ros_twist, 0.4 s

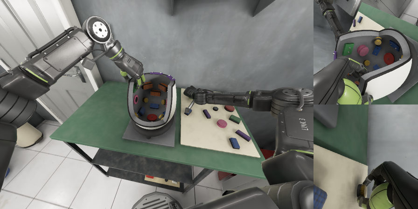R 625 -412 31, 39 -60 -70, 89 43 13, 12, tips 14 29 124, 16 66 125, 7 44 68, -10 40 61, -21 40 55. L 534 -21 250, 42 1 -91, 46 86 22, 26, tips 10 -23 123, 26 -65 126, 3 -64 126, -10 -43 56, -22 -41 51. Base. Camera 105 -21 508, 71 -18 -68, -24 -97 0

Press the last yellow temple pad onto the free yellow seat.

right_twist: {linear: {x: 0.000, y: 0.001, z: 0.036}, angular: {x: 0.00, y: 0.00, z: 0.00}}
right_gripper: {position: 0.000}
right_thumb: {thumb_x: -0.002, thumb_y: -0.021, thumb_z: 0.010}
right_index: {index_x: -0.006, index_y: 0.020, index_z: 0.008}
right_middle: {middle_x: 0.000, middle_y: 0.000, middle_z: -0.010}
right_ring: {ring_x: 0.000, ring_y: 0.003, ring_z: -0.006}
right_little: {little_x: -0.003, little_y: 0.002, little_z: -0.006}
left_twist: {linear: {x: 0.000, y: 0.000, z: 0.000}, angular: {x: 0.00, y: 0.00, z: 0.00}}
left_gripper: {position: 0.011}
left_thumb: {thumb_x: 0.000, thumb_y: 0.000, thumb_z: 0.000}
left_index: {index_x: 0.000, index_y: 0.000, index_z: 0.000}
left_middle: {middle_x: 0.000, middle_y: 0.000, middle_z: 0.000}
left_ring: {ring_x: 0.000, ring_y: 0.000, ring_z: 0.000}
left_little: {little_x: 0.000, little_y: 0.000, little_z: 0.000}
cmd_vel: {linear: {x: 0.000, y: 0.000}, angular: {z: 0.000}}
